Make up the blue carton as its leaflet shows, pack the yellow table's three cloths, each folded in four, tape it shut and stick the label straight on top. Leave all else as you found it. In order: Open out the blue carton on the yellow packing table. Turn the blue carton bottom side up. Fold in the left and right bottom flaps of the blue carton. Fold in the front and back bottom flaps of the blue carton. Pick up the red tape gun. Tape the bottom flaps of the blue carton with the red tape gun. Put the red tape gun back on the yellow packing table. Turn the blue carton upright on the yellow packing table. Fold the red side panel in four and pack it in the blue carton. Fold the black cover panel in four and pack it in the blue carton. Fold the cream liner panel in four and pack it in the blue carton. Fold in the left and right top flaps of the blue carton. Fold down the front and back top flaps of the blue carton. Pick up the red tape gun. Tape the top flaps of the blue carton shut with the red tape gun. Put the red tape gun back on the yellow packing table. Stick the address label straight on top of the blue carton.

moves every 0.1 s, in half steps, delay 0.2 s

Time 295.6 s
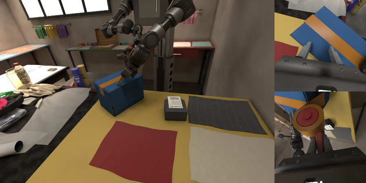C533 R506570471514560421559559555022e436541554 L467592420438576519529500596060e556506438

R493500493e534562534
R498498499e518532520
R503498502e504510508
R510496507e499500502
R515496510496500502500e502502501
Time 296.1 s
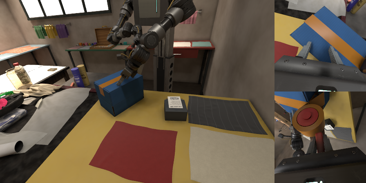C533 R506570472512559420559560554022e443554561 L467592420438576519529500596060e557505438

R515496510e502504501 L503516502
R517490514497500505500e502502497
R520482520494500505500e505498496
R527476524493498507500e507498493
R529476525493498507500e509494491
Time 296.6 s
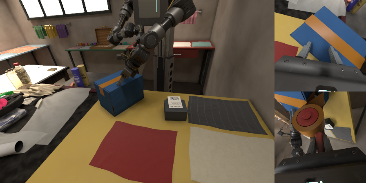C533 R510568476510557419557563552022e445555561 L467592420438576519529500596060e557505437

R528474523493500507500e509490487
R526476521494500505500e510490483
R528474523493500507500e514488480
R528474523493500507500e516488482
R522480518495500507500e510490485
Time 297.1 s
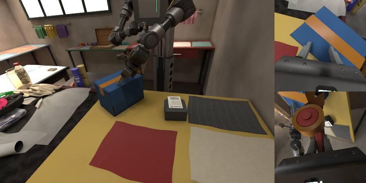C533 R519561483507553416553570548022e448555558 L467592420438576519530500596060e557505437

Re501490491
hold
R497498498
hold
L498502499500500500470
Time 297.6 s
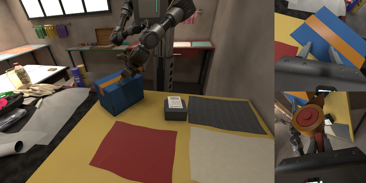C533 R521560485506552415552571548022e450555556 L467592420438576519530500596060e557505438

L500498500501500498500
L504494505
L511492530501500496500
R500494503496500502500 L516492553
L517494566
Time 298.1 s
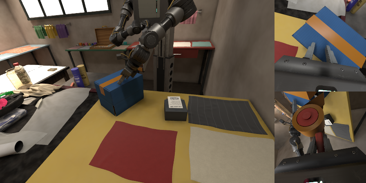C533 R521560484507553415552571548022e450555557 L468591423440577519529499596030e558504437

L517498569
L515498565
L515498565e519492494
L515498565e518492496
L515500562e517498497
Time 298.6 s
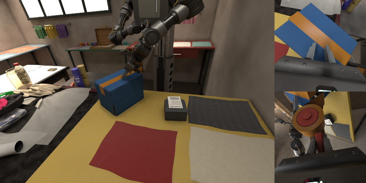C533 R521560484506552415552571547022e449553555 L471591438440577519529499596030e566502435

L511506540e508504499
L504514515
L499516502
L500514500
L501516498
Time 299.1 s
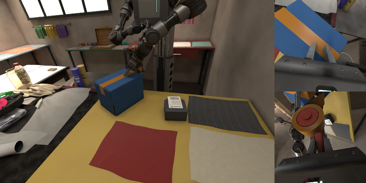C533 R521560485506552415552571547022e449553555 L473592447439577519529499596029e567502434

L501518498
hold
hold
R489486512494498505500 L515498489
R481472526489496512500 L530478482
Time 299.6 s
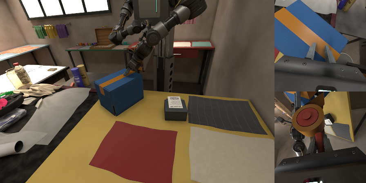C533 R521560485506552415552572547022e449553555 L473592447439577519529500596029e568503434

R478464534486496517500 L536458477
R482462536486496517500 L535446478
R476464537484496516500 L534450480
R471470533485498514500 L527458483
R478482521490498510500e494510515 L515476489
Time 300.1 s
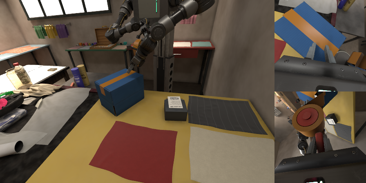C533 R516552493504543410542581540022e441546553 L481583442440577519529499596030e577496433

Re524554535
R497498500e541568539
Re547560534
Re556558532
Re561554531
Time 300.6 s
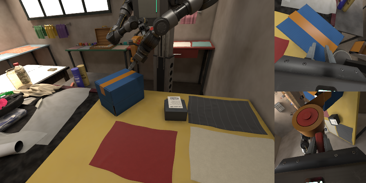C533 R513550495503540408538584538022e446556560 L483580440440577519529499596030e580494432

R494498505e553550536 L500498500500500500540
R468496514e515536548 L501492496
R440492526e469522561 L501484491
R419492531e435504574 L500484490
R409494531e416492575 L496488492
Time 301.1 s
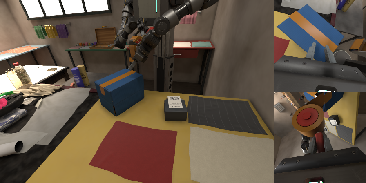C533 R507550497503540409538584538022e453567571 L484578439440577520529499596045e580493432

R407494530e412480578 L495490494
R413496529498500503500e434492598 L496492492
R424494524e455500618 L497492493
R435494522496500502500e441478606 L499492494
R435490522e401428577 L498492496e494490501
